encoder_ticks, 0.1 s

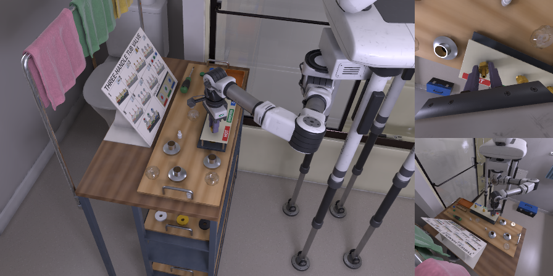R joints -76 102 83 126 76 89 -73, 615 79 93, 0 0 -100, 40 -92 0, 21. Torso joints 596. Camera 662 1103 1096, -2 -69 -72, -100 1 2
1182,3205,2989,3477,2915,3062,1213,21,596

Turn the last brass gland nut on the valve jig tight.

1187,3174,2974,3477,2932,3093,1518,16,597
